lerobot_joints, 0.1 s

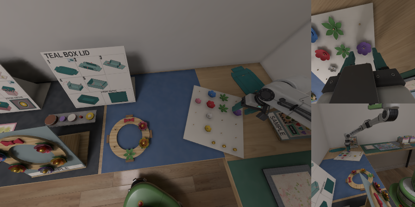R joints 46 80 -112 89 80 -68 35, 888 -87 46, -1 0 -100, 20 -98 0, 54. Torso joints 478. Base. Head 29 66. Camera 495 223 574, 36 20 -91, 48 -88 0
{"j1.pos": 46.1, "j2.pos": 80.0, "j3.pos": -111.8, "j4.pos": 88.6, "j5.pos": 80.1, "j6.pos": -68.5, "j7.pos": 34.6, "grip.pos": 58, "t1.pos": 478.3, "forward.pos": 0.0, "left.pos": 0.0, "turn_left.pos": 0.0, "pan.pos": 28.5, "tilt.pos": 65.8}

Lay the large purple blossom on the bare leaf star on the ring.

{"j1.pos": 45.9, "j2.pos": 79.5, "j3.pos": -112.0, "j4.pos": 87.7, "j5.pos": 79.6, "j6.pos": -68.1, "j7.pos": 34.1, "grip.pos": 58, "t1.pos": 478.4, "forward.pos": 0.0, "left.pos": -0.1, "turn_left.pos": 0.0, "pan.pos": 28.5, "tilt.pos": 65.8}
